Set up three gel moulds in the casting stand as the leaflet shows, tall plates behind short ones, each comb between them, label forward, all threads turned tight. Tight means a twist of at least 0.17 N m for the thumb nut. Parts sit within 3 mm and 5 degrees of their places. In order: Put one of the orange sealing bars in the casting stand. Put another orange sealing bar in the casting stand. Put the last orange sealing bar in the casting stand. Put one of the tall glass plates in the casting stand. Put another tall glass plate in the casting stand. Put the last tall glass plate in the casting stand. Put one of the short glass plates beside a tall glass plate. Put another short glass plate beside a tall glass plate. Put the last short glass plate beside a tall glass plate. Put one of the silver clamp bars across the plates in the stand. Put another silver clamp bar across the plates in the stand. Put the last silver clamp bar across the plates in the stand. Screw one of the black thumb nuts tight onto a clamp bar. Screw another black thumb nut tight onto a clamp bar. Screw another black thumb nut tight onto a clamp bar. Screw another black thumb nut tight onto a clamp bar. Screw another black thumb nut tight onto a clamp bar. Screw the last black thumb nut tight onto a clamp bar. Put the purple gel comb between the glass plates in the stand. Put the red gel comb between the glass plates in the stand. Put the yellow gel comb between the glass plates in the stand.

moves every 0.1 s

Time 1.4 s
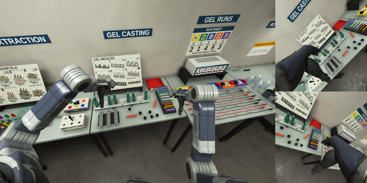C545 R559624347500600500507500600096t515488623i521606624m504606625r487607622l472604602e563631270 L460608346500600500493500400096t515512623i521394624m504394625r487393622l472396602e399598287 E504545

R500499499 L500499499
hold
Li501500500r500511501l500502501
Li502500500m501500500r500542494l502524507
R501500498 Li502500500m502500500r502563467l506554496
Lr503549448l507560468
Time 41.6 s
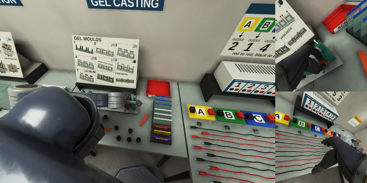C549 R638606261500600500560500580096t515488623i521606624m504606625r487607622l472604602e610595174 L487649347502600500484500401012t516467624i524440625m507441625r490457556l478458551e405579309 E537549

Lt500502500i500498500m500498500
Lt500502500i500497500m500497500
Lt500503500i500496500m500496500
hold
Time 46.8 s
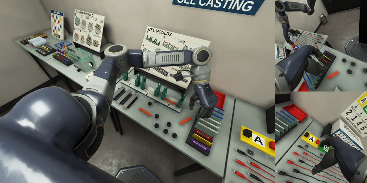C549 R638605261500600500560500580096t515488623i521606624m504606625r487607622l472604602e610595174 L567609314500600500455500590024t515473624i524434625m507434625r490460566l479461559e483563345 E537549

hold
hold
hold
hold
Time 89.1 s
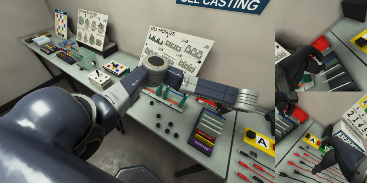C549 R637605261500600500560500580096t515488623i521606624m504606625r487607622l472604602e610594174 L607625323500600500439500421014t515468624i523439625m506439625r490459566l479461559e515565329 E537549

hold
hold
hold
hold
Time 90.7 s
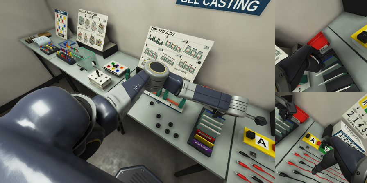C549 R637606261500600500560500580096t515488623i521606624m504606625r487607622l472604602e609594174 L607636325499600500440499420003t515462625i523443625m506444626r490459566l479461559e516570328 E537549

Lt500495500i500505500m500505500
Lt500495500i500505500m500505500
Lt501495498i500501499m500502498
Lt501489496i499503498m500504497r500500498l500500498
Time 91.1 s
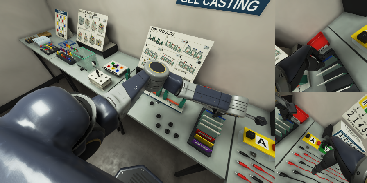C549 R637606261500600500560500580096t515488623i521606624m504606625r487607622l472604602e609594174 L607636325499600500440500420000t515460625i524446626m506446626r490459566l479461559e516570328 E537549

Lt502484493i499505497m499506496r500500497
Lt502486494r500500497l501500497
Lt502486495i498507498m499508497r500500497
L498498500m500508496r500500497l501499498
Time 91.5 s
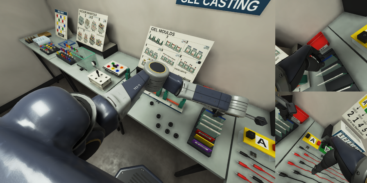C549 R637606261500600500560500580096t515488623i521606624m504606625r487607622l472604602e609594174 L607636325499600500440500420000t515459624i523446625m506446626r490460562l479461556e516570328 E537549

L498490500r500500497l500500498
L498481500
L494479502i499506497r500499497l500500498
L488481506
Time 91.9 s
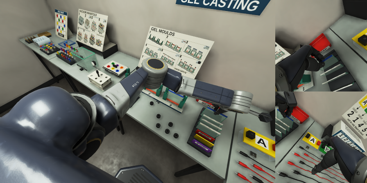C549 R637606261500600500560500580096t515488623i521606624m504606625r487607622l472604602e609594174 L605629326499600500440500420000t515459624i523446625m507447625r490459559l479460554e515567329 E537549

L477477513r500499497l500499498e481485516
L467472519
L459471522501500500500
L455472523501500501500m499507497r500499499l500499499e457484522
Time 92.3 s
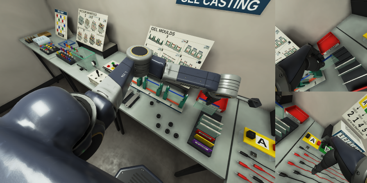C549 R637605261500600500560500580096t515488623i521606624m504606625r487607622l472604602e610594174 L591617334500600501440501420000t515459624i523446625m507447625r490459557l478459552e502560338 E537549

L452475523501500501500e455485519
L451477523e451485516
L450480524501500501500e450488512
L450483525e449491508
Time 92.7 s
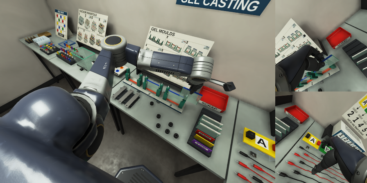C549 R637606261500600500560500580096t515488623i521606624m504606625r487607622l472604602e609595174 L569608345499600503440502420000t515459624i523446625m507447626r490458556l478459551e481554345 E537549

L449486525501500501500e448493504
L448488525501500501500e446495500
L448491526501500501500e445498496
L449494527e445501492
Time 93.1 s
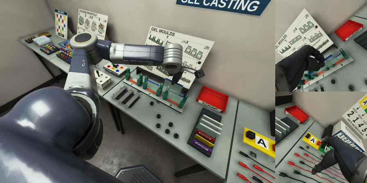C549 R637606261500600500560500580096t515488623i521606624m504606625r487607622l472604602e610595174 L547603356498600504440502420000t515459624i523446625m507447626r490458556l478459551e456552345 E537549

L450497529501500500500e448501487
L450499530501500501500
L451501531501500501500
L452504532e460509481
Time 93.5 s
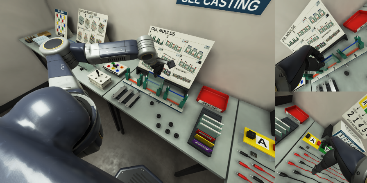C549 R637605261500600500560500580096t515488623i521606624m504606625r487607622l472604602e610594174 L525603370498600506439503420000t515459624i523446625m507447626r490458556l478459551e434554338 E537549

L453507534501499501500e465509481
L455509535e471509482
L459511537501500500500e479510485
L462513540502500500500e485514489
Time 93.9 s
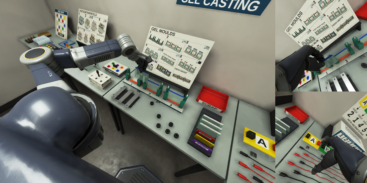C549 R637605261500600500560500580096t515488623i521606624m504606625r487607622l472604602e610594174 L506607386497600507440504420000t515459624i523446625m507447626r490458556l478459551e421558330 E537549

L466514541e492515494
L471514540e499514499
L479512533501500501500e504511503
L488508524e505505504
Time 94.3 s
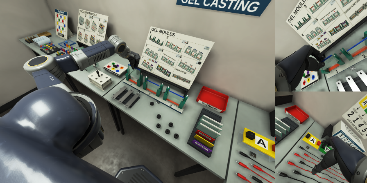C549 R638606261500600500560500580096t515488623i521606624m504606625r487607622l472604602e610595173 L495614402496600508440505420000t515459624i523446625m507447626r490458556l478459551e419565328 E537549

L495503512
L499499503
L500498499t501486495i499506498m499507496r500499499
hold
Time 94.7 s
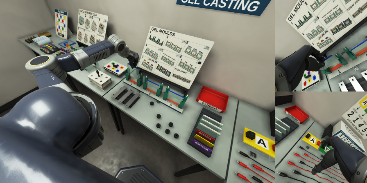C549 R637606261500600500560500580096t515488623i521606624m504606625r487607622l472604602e610595174 L494614405496600509440505420000t515459624i523446625m506447625r490457556l478459551e420565329 E537549

hold
hold
hold
L501499499
hold
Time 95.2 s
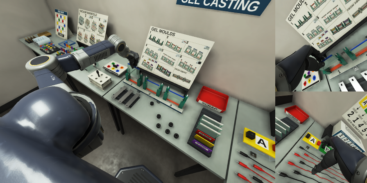C549 R637606261500600500560500580096t515488623i521606624m504606625r487607622l472604602e610595174 L495614405496600509440505420000t515459624i524446625m506447625r490457556l478459551e420565329 E537549

hold
hold
L500500500500501499500
L501501501500502499500
L501502502500503499500
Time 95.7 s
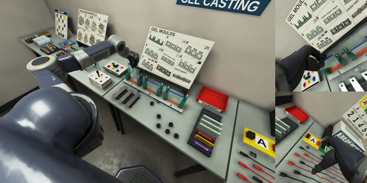C549 R637606261500600500560500580096t515488623i521606624m504606625r487607622l472604602e610595174 L495615405497600509439505421000t515459624i524446625m506447625r490457556l478459551e420566329 E537549

L501503502
L499505500
L498504498
L498503497
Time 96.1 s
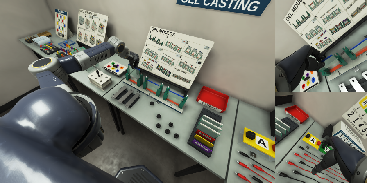C549 R637606261500600500560500580096t515488623i521606624m504606625r487607622l472604602e610595173 L495617406498600509438506422000t515459624i524446625m506447625r490457556l478459551e420567329 E537549

L499503498
L499505499
L500504499
L502502498499500500500
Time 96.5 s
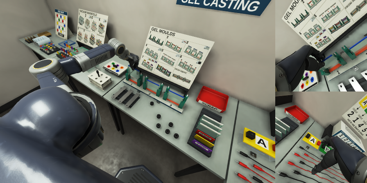C549 R637606261500600500560500580096t515488623i521606624m504606625r487607622l472604602e610595174 L495619405498600509438505422000t515459624i524446625m506447625r490457556l478459551e420569329 E537549

L501501498498500498500
L498501500498500496500
L496502501498500496500
L496503502498500497500
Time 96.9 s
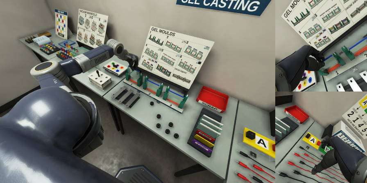C549 R637606261500600500560500580096t515488623i521606624m504606625r487607622l472604602e610595174 L494620406502600505438506422000t515459624i524446625m506447625r490457556l478459551e420571329 E537549

L497503501498500497500
L498501500
hold
hold
